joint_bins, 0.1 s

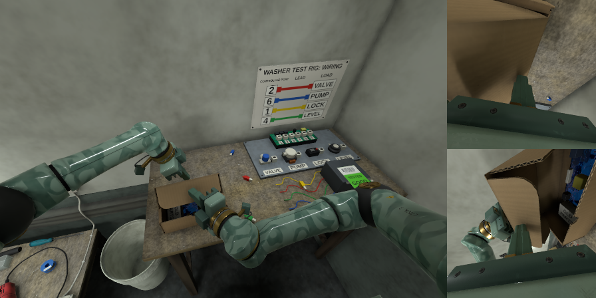R joints 53 32 -98 119 -15 -74 29, 443 -3 166, 86 47 -20, -23 1 -97, 0. L joints 75 15 -82 66 108 -80 -18, 548 16 122, 2 -37 -93, 100 3 1, 0. Torso joints 392. Base. Head -13 42. Camera 129 -19 615, 72 -17 -67, -23 -97 0

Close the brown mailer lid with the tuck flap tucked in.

124 127 125 118 107 131 137 0 128 128 128 129 128 128 129 1 128 128 128 128 128 128
